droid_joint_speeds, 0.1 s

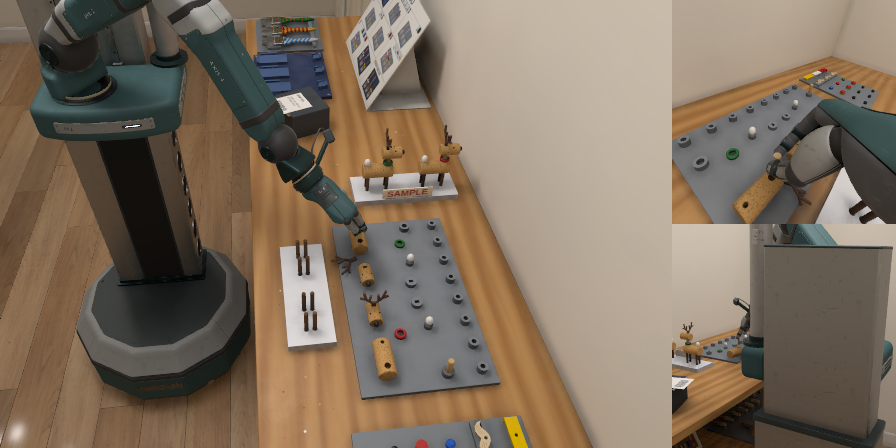R joints -55 48 99 -14 46, 409 570 915, -18 50 -85, 94 35 1, 1, tips 15 34 124, 16 56 126, 7 43 69. Torso joints 673. Base. Camera 1190 408 1707, -70 10 -71, 12 99 2

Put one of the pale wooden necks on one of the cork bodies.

[-0.01, 0.05, -0.03, -0.02, 0.01, 1.00, 0.000, 0.000, 0.000, 0.000, 0.000, 0.000, 0.000, 0.000, 0.000, 0.000, 0.000, 0.000, 0.00]
